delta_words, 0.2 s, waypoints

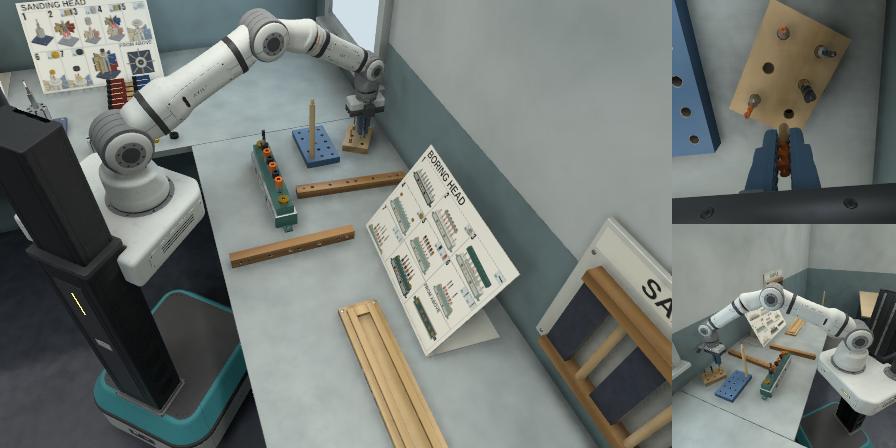R 125 935 1277, 0 100 0, 95 0 32, 9. Base. Camera 1019, 3 73 68, 100 -4 0

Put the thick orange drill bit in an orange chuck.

R left 22 up 23 near 35 tipaway 0 close 9 B500500500
